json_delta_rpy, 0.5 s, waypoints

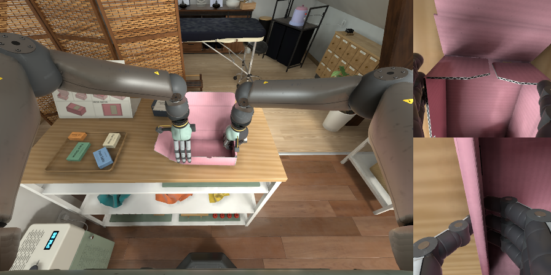R 609 -125 903, 20 -1 -98, 4 100 -1, 4, tips 0 -12 143, 23 9 144, 0 10 145, -23 10 144. L 579 95 935, 10 0 -100, 99 2 10, 126, tips 0 76 145, 23 -74 147, 0 -74 147, -23 -74 147. Base. Head 0 49. Camera 132 -1 1492, 66 0 -75, 0 -100 0

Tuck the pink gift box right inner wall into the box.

{"right": {"position": {"x": 0.8, "y": 0.8, "z": -11.0}, "rotation": {"roll": 0.0, "pitch": 0.1, "yaw": -0.1}, "grip": 0.00, "thumb": {"thumb_x": 0.0, "thumb_y": 21.5, "thumb_z": -11.6}, "index": {"index_x": 0.0, "index_y": -10.7, "index_z": -4.9}, "middle": {"middle_x": 0.0, "middle_y": -10.6, "middle_z": -4.4}, "ring": {"ring_x": 0.0, "ring_y": -14.8, "ring_z": -6.6}}, "left": {"position": {"x": -3.3, "y": 1.1, "z": -9.0}, "rotation": {"roll": 0.2, "pitch": 2.7, "yaw": -0.2}, "grip": 0.93, "thumb": {"thumb_x": 0.0, "thumb_y": -11.9, "thumb_z": 4.5}, "index": {"index_x": 0.0, "index_y": 0.1, "index_z": 0.1}, "middle": {"middle_x": 0.0, "middle_y": 0.2, "middle_z": 0.1}, "ring": {"ring_x": 0.0, "ring_y": 0.1, "ring_z": 0.4}}, "head": {"pan": 0.1, "tilt": -0.1}}
